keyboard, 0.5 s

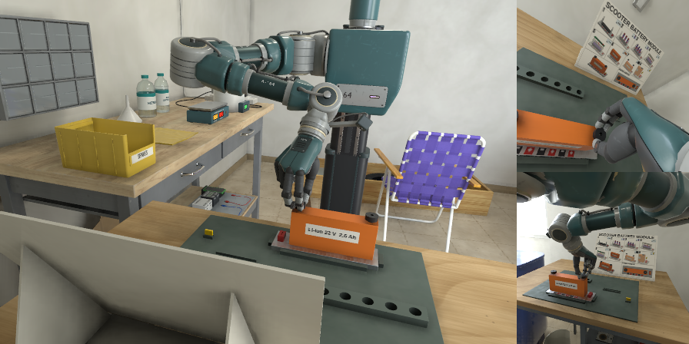R 100 313 667, 1 100 -1, -59 0 -80, 17, tips 15 28 124, 23 59 126, 6 61 125, -10 43 56, -22 42 51. Base. Camera 1250, 1 35 94, 100 -4 0

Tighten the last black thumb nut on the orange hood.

> a1 r1 w1 e20 x15 thumb -2 -1 0
